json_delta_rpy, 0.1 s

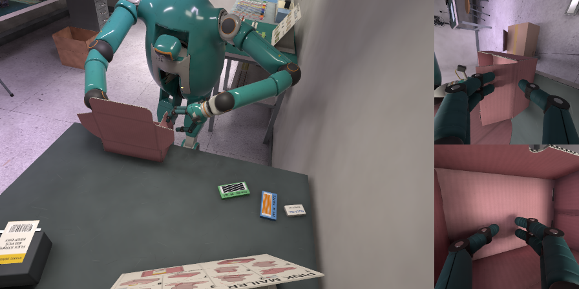R 502 31 827, -27 30 -91, -19 91 36, 26, tips 0 -22 145, 12 22 146, -12 22 146. L 408 171 910, 16 -77 -62, -11 61 -78, 40, tips 0 29 146, 12 -28 147, -12 -28 146. Base. Camera 1112 539 1558, -71 -18 -68, -35 93 12

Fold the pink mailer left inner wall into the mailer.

{"right": {"grip": 0.30}, "left": {"position": {"x": 4.8, "y": -3.5, "z": -6.1}, "rotation": {"roll": 2.8, "pitch": 0.6, "yaw": 0.0}}}
